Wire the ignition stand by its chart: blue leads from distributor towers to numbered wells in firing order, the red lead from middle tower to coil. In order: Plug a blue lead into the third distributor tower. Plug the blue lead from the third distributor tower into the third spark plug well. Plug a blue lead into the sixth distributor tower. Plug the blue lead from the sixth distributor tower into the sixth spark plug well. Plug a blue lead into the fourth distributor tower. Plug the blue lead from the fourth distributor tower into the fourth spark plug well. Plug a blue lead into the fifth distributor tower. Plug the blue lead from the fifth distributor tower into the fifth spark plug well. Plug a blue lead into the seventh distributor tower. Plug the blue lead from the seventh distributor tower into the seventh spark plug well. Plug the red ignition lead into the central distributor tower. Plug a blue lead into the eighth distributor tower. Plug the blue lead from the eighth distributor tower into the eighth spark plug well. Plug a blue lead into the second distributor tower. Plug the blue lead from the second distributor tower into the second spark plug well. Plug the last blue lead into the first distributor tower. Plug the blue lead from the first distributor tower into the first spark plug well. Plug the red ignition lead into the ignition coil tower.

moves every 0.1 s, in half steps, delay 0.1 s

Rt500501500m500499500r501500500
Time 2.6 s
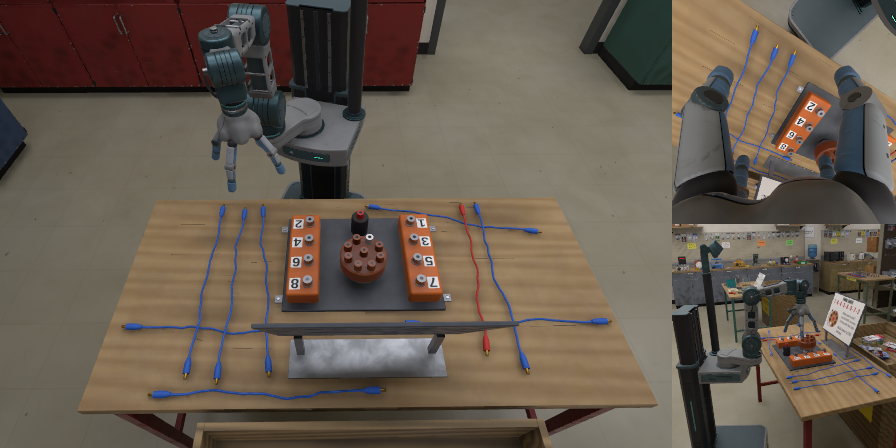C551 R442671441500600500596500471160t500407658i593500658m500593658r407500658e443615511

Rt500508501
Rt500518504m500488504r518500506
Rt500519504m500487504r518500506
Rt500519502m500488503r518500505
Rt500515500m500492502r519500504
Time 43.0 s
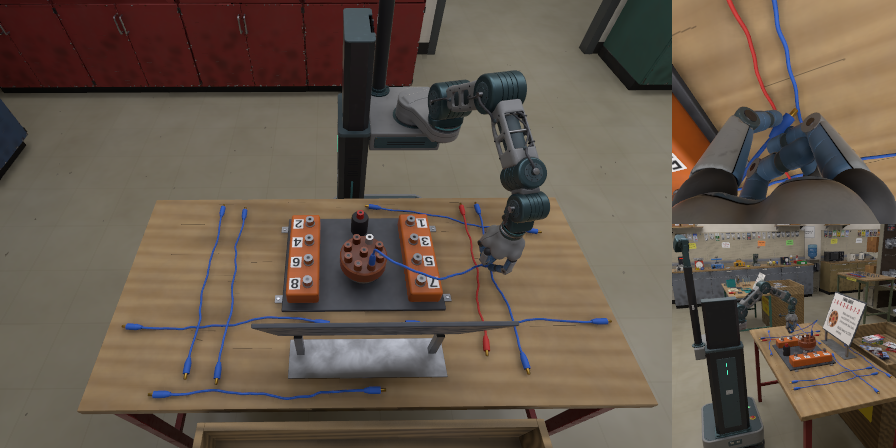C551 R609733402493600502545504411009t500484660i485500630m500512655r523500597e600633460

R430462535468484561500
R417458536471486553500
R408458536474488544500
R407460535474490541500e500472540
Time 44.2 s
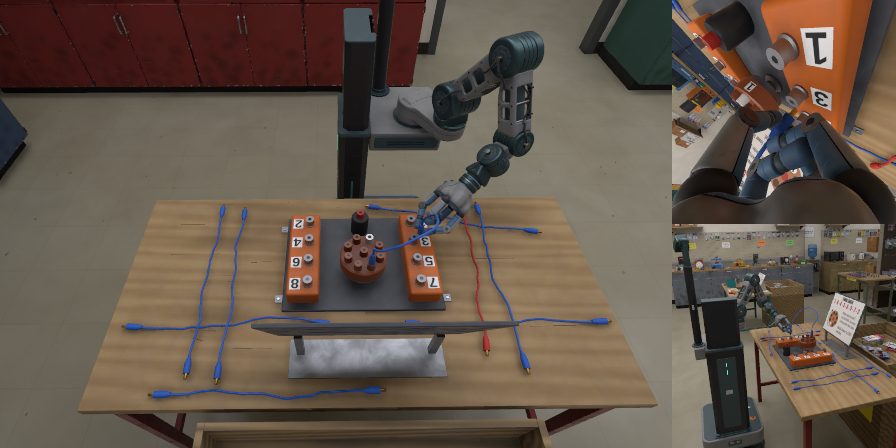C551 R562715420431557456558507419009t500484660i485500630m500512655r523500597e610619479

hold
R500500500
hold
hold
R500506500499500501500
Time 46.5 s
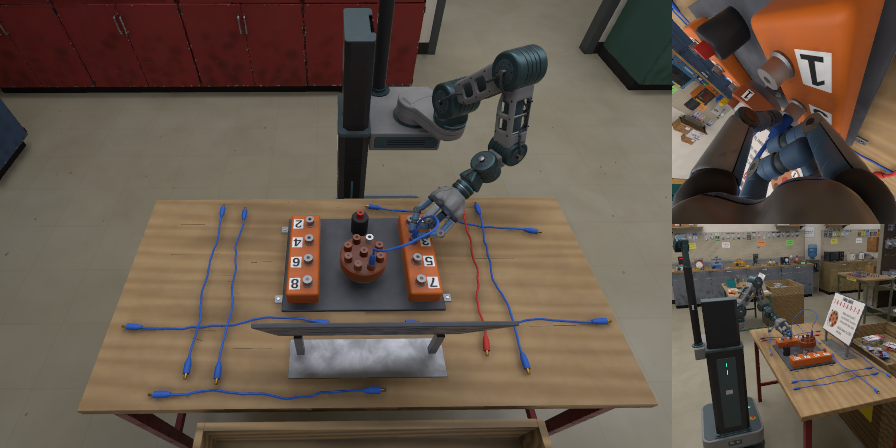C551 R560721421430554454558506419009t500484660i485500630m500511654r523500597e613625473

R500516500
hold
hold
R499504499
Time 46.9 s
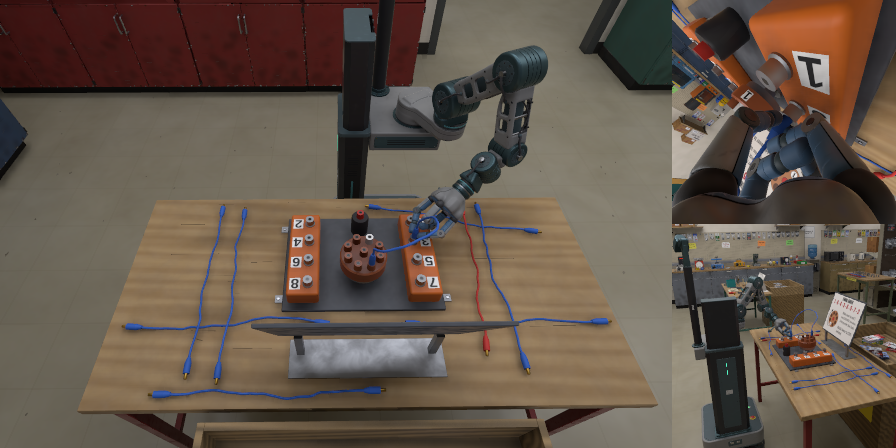C551 R560722421430554454558506419008t500484659i485500630m500511654r523500597e613625473

R497496500
hold
hold
R500498500t500499498m500501498
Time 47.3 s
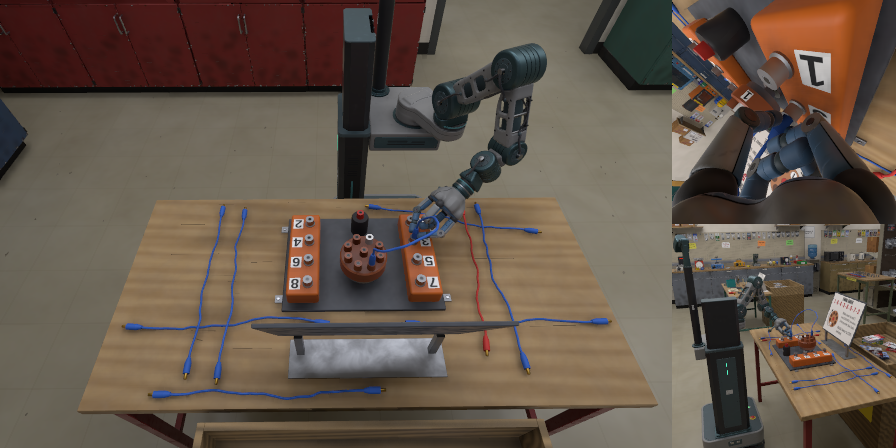C551 R560721421430555454558506419009t500484659i485500630m500512655r523500597e612624474

Rt500490498m500507500
hold
Rt500490497m500507499
Rt500491500m500504501
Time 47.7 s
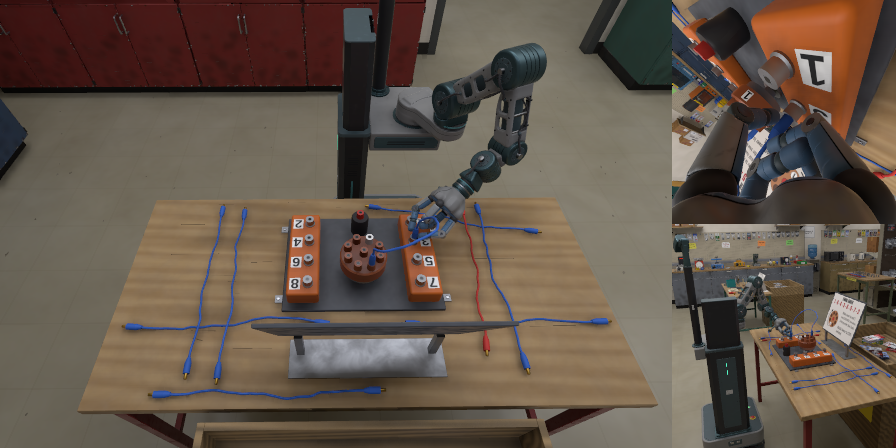C551 R560721421430555455558506419020t500477658i485500630m500516654r523500597e612624474

Rt500497500m500500502
Rt500500501m500495501
Rt500503501m500494501
Rm500497501
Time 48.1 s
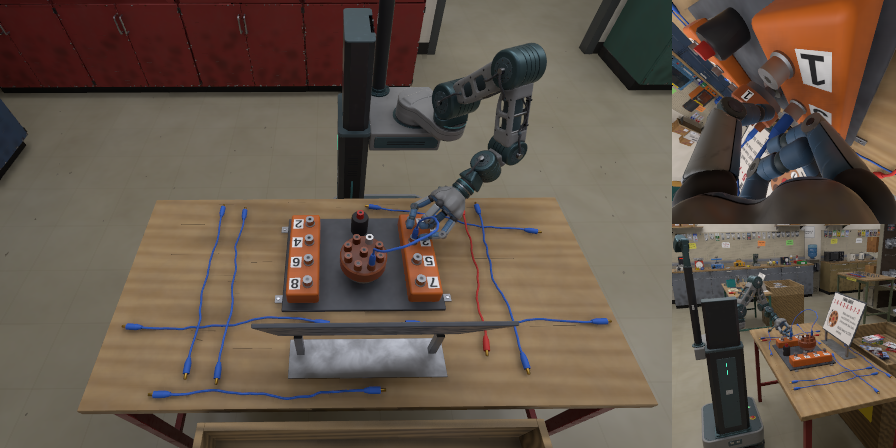C551 R560721421430555455558506419029t500471657i485500630m500518656r523500597e612624474

Rt500502500m500500502
hold
hold
R504498504
R513496510
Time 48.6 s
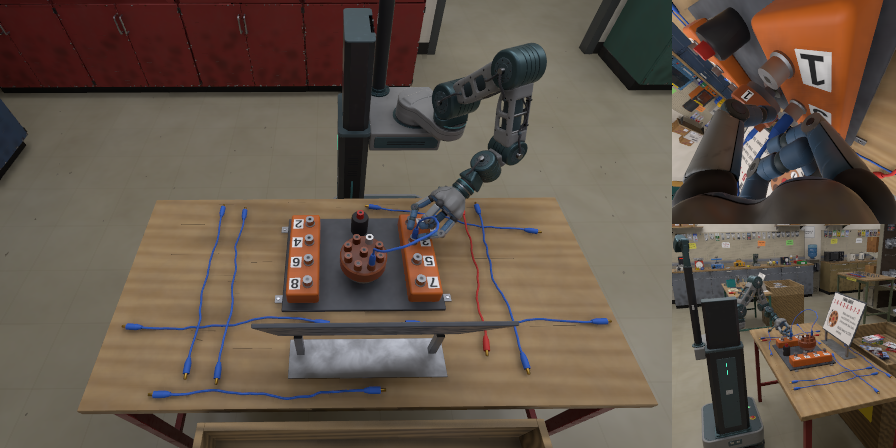C551 R560721421430555455558506419024t500473657i485500630m500516657r523500597e612624474

R526492517
R531486519500504500500
R533468512496520490500
R530452504491540480500
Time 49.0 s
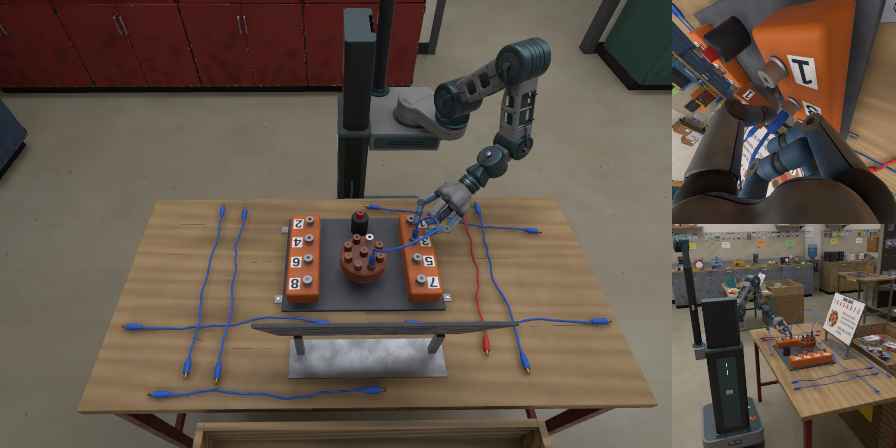C551 R565719424429556456556505417024t500473657i485500630m500516657r523500597e615622477

R523452500488558472500
R516462498488566469500
R510468498490570470500
R506472500491570472500
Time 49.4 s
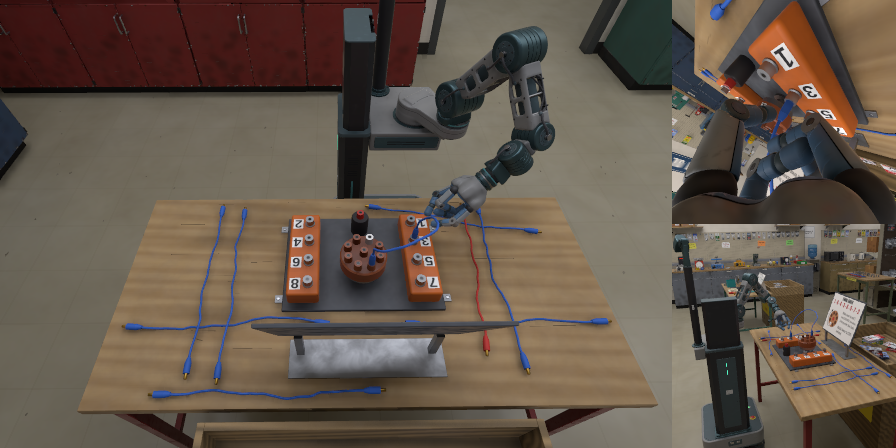C551 R570710425428567480517490402023t500474657i485500630m500516657r523500597e613618483

R506476503490572470500
R501478504488572469500
R499480504486570469500
R496480504481566468500
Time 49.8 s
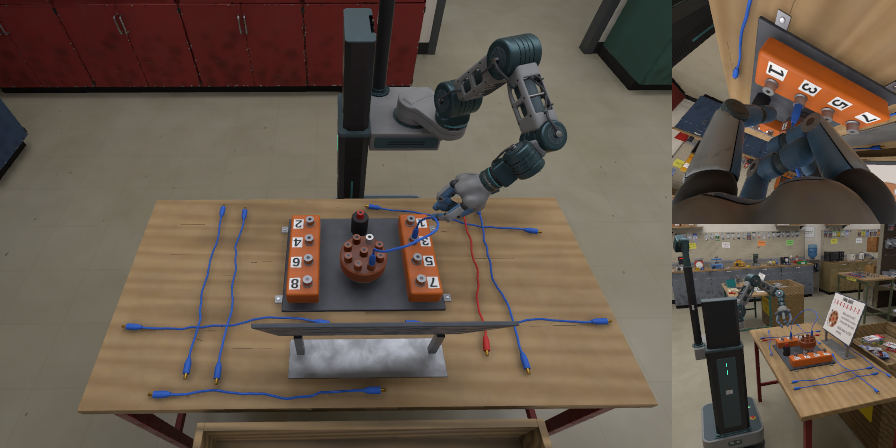C551 R571705426442581508465484408023t500474657i485500630m500516657r523500597e609620478

R492482506473562465500
R489484509463558464500
R486486509456552465500
R486486509450548465500
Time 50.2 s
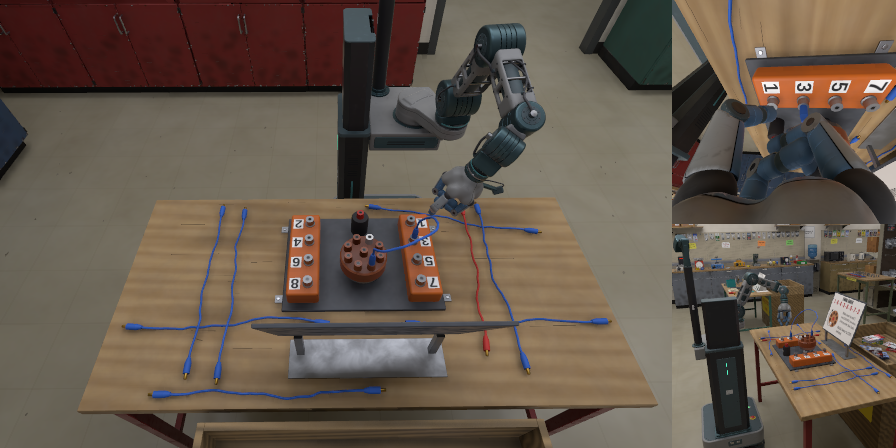C551 R570702428467594508426479436023t500474657i485500630m500516657r523500597e600615483

R485488510446544464500
R482490513444542462500
R480492514446542464500
R476492513447544462500
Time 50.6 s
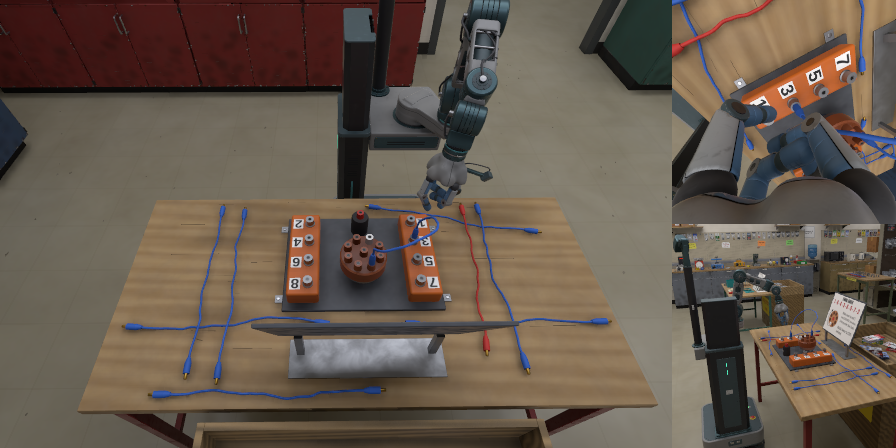C551 R567700429488597478406482471023t500474657i485500630m500516657r523500597e595608504

R466490517452542464500
R459488519457538466500
R470492513474524478500
hold
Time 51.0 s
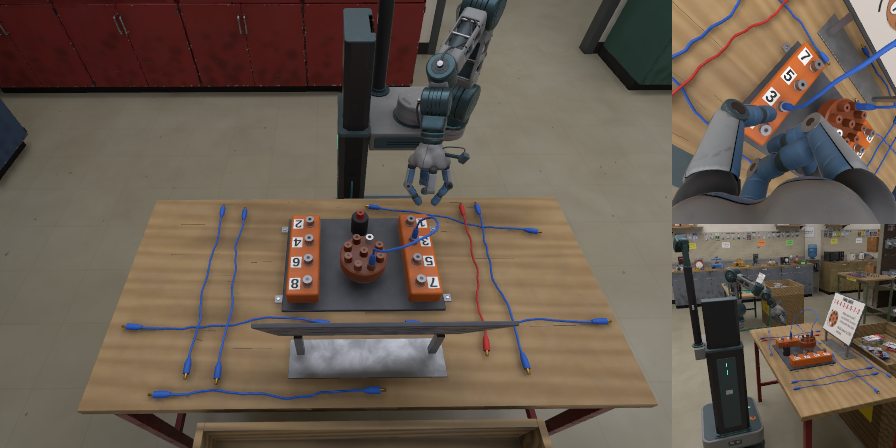C551 R561698432499587450400500503023t500474657i485500630m500516657r523500597e596607516

hold
hold
hold
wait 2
B494500501
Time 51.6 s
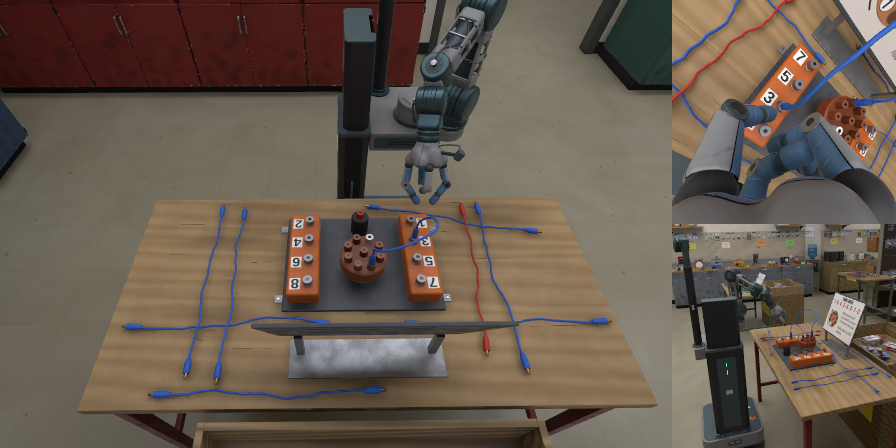C551 R561698432500586449400502504023t500474657i485500630m500516657r523500597e596607517

B484500504
B473500508
B463500511
B453499513
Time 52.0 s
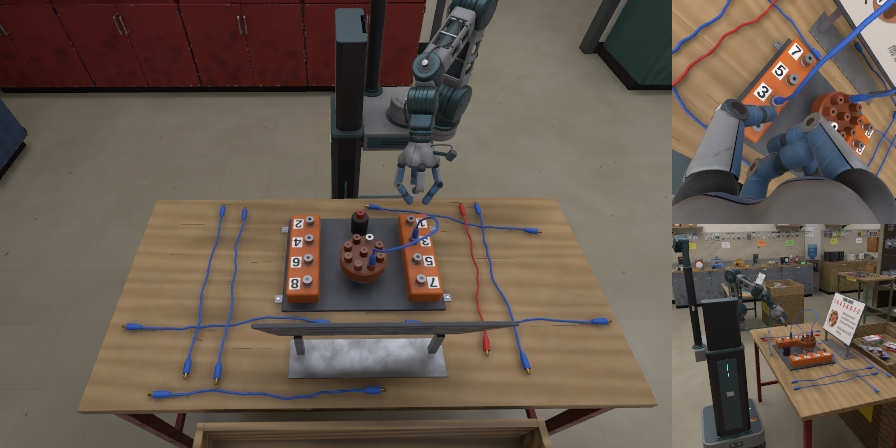C551 R554698432500586449400502503023t500474657i485500630m500516657r523500597e589607517

B446499515
B440499516
B436499517
B435499518
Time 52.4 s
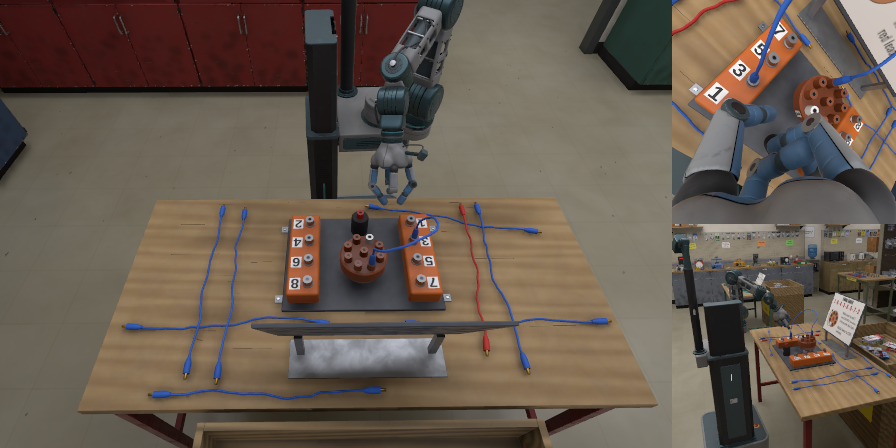C551 R538698432502586449400502498023t500474657i485500630m500516657r523500597e568607518

B436499517
B438499517
B442499516
B448499514
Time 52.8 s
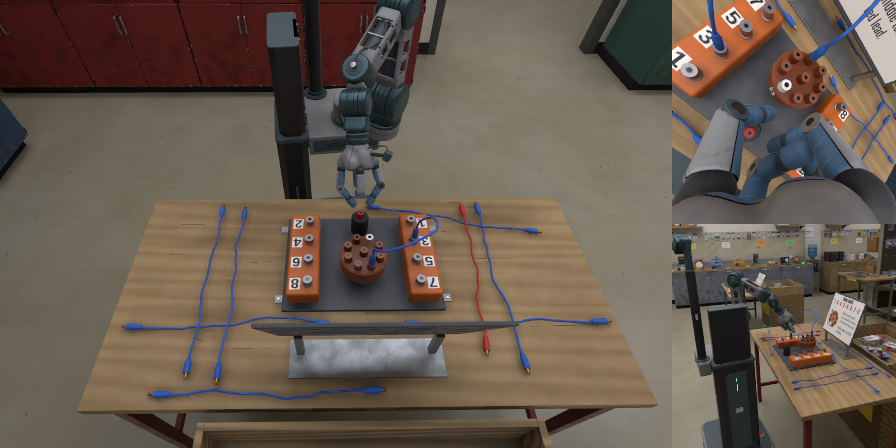C551 R514698430506586449400502492023t500474657i485500630m500516657r523500597e541607518

B457499511
B467500508
B477500505
B488500503
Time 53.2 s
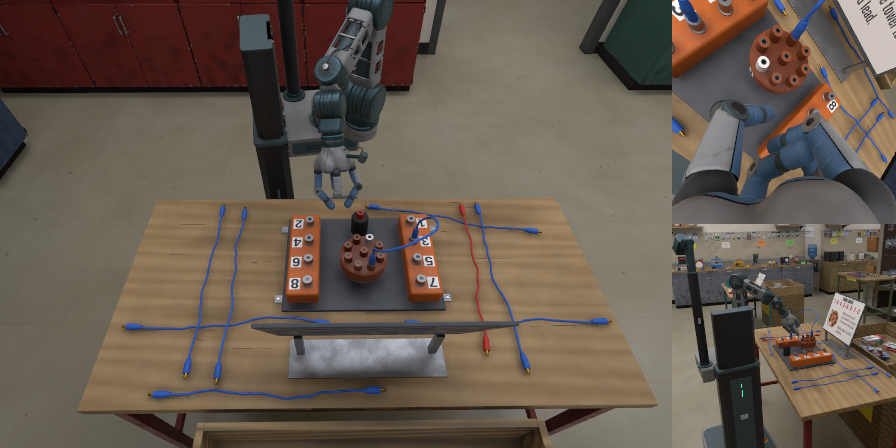C551 R500698428507586449401502489023t500474657i485500630m500516657r523500597e523607517

B493500501
B489500497
B478500494
B466500490
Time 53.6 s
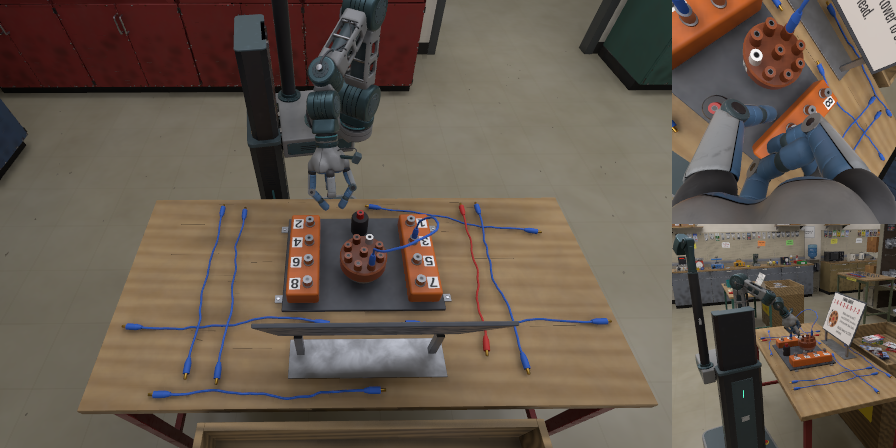C551 R495698427507586449401502489023t500474657i485500630m500516657r523500597e518607516

B456500487
B449501485
B442501483
B437501483
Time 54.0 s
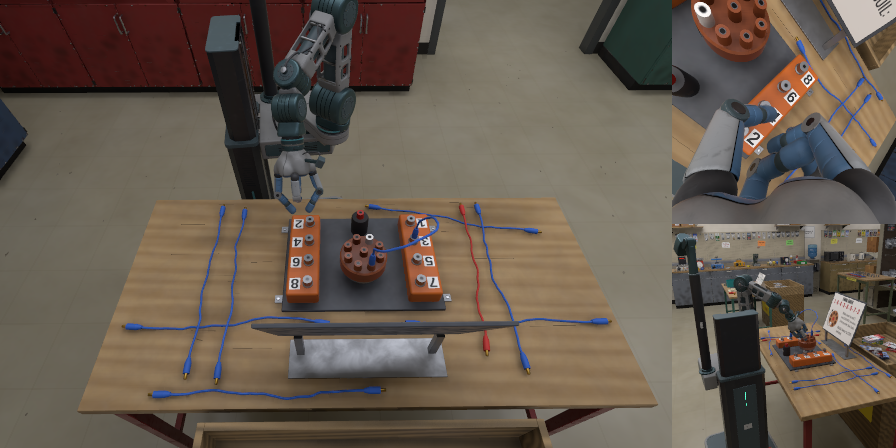C551 R470698424505586449400502493023t500474657i485500630m500516657r523500597e499607512

B435501484
B435501482
B437501483
B441501484
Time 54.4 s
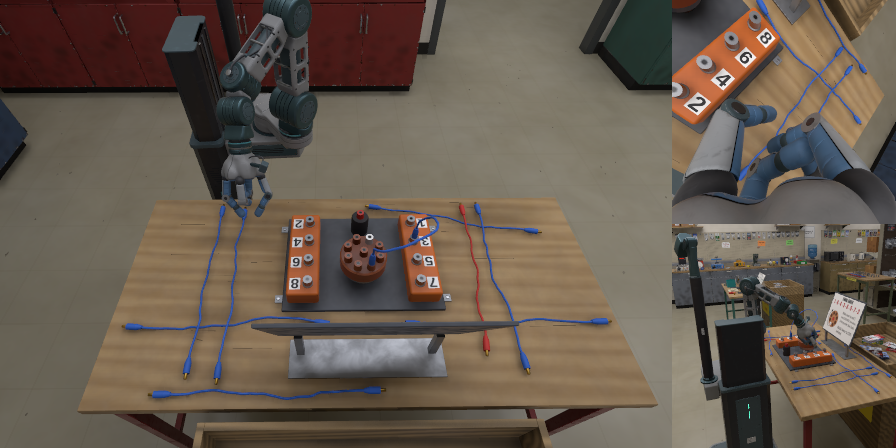C551 R435698421502586449400502499023t500474657i485500630m500516657r523500597e469607508

B447501486
B455501488
B465500492
B475500495
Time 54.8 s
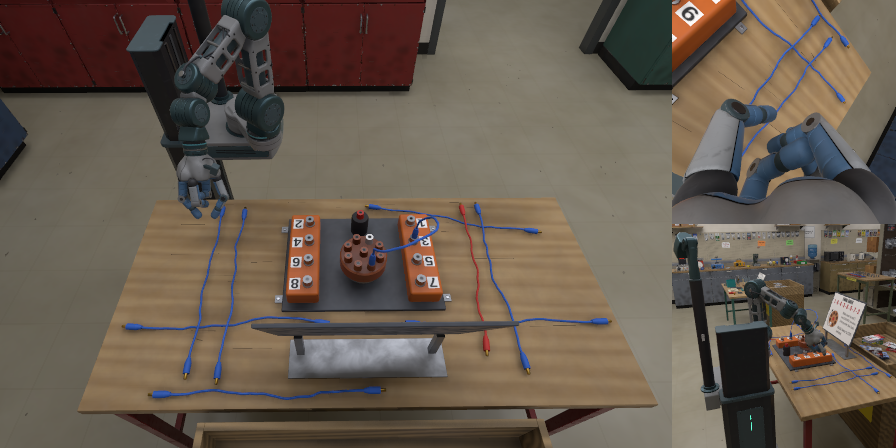C551 R408698420501586449400502503023t500474657i485500630m500516657r523500597e444607505

B487500497
hold
hold
hold
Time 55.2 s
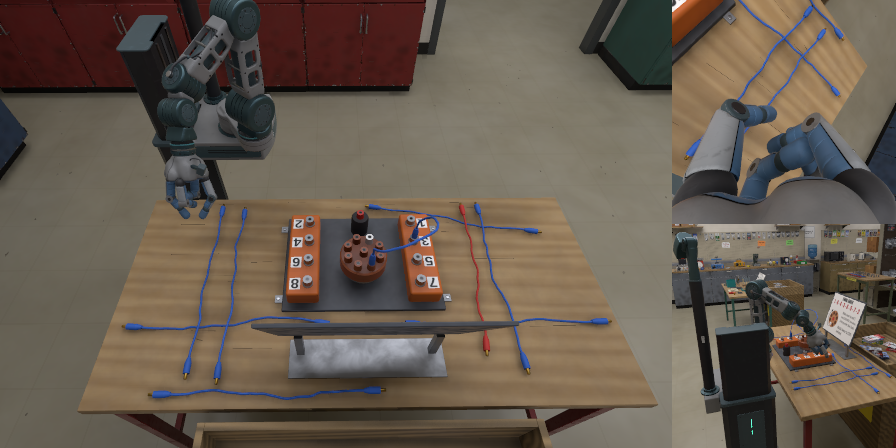C551 R403698420500586449400502503023t500474657i485500630m500516657r523500597e437607504

hold
hold
hold
R500516463
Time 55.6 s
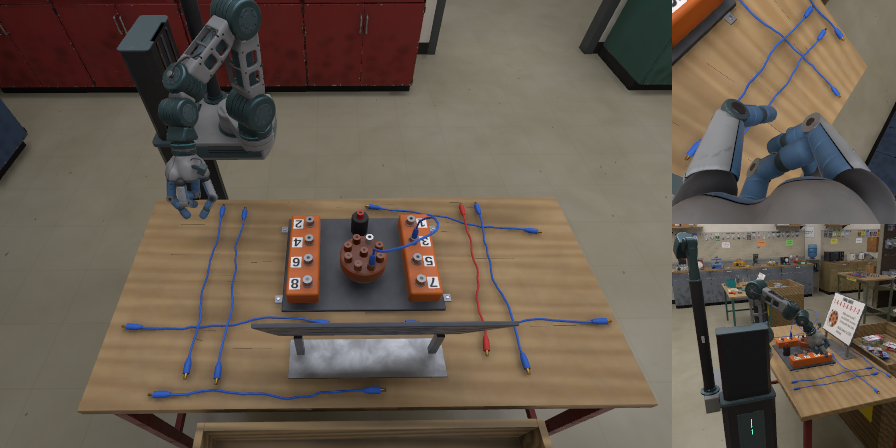C551 R403698420500586449400502503023t500474657i485500630m500516657r523500597e437607505

R501534425499500499500
R505546401496498499500
R505546398493498499500
R505546398491498497500
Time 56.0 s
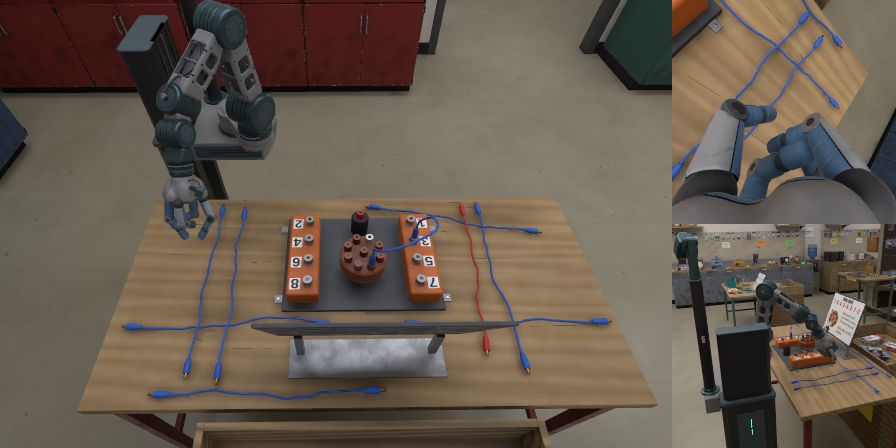C551 R403705404501585448400503503023t500474657i485500630m500516657r523500597e430607493

R503546397490498496500
R502546395490498499500
R503546397490498499500
R505546395491498497500
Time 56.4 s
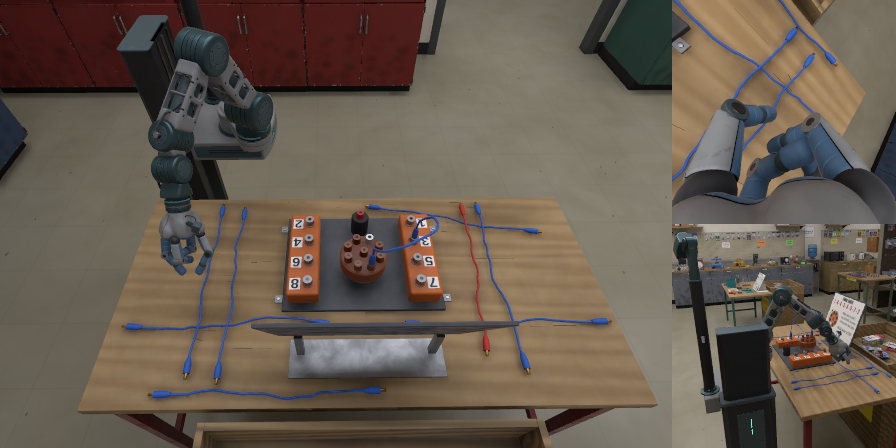C551 R403715383503583444400505501023t500474657i485500630m500516657r523500597e421614474

R503546394491500497500
R502546395490500496500
R503546397489498497500
R503544397490498499500
